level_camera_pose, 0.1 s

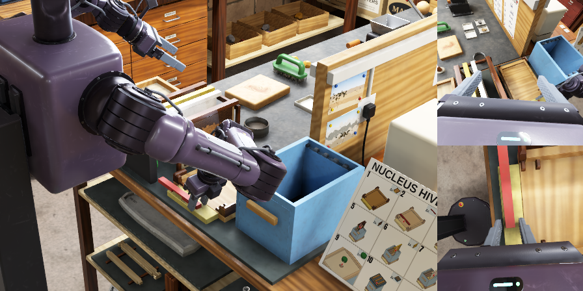R -37 1101 1456, -24 93 27, 76 1 65, 33. L -101 762 1652, 77 62 16, 23 -3 -97, 110. Base. Camera 1148, 1 53 85, 100 -2 0
R491775614476593527576501565033 L475691663577562516523497403110 B500500500

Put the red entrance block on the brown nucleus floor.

R488775617476593527576500565033
